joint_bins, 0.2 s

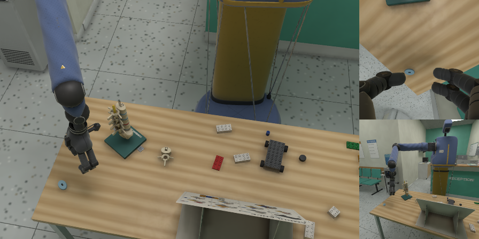R joints 92 66 -122 90 -56 -11 71, 725 -675 158, 14 -16 -98, 74 67 0, 49, tips 0 -36 160, 15 35 161, -15 35 161. Torso joints 858. Base. Camera 1376 -249 1415, -56 -5 -83, -6 100 -1

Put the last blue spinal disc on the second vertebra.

120 123 124 102 142 141 113 82 128 128 128 128 128 128 128 128 128 124 128 128 128
